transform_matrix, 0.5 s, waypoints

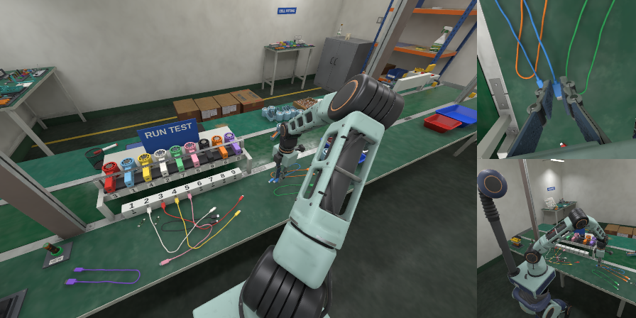R 445 -335 60, 2 0 -100, -99 -14 -2, 15. Base. Camera -4 99 717, 67 -32 -67, -43 -90 0
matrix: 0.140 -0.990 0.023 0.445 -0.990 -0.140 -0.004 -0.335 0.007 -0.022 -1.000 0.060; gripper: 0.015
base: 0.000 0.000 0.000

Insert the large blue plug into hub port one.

matrix: -0.096 -0.991 0.095 0.440 -0.995 0.094 -0.027 -0.338 0.018 -0.098 -0.995 0.246; gripper: 0.007
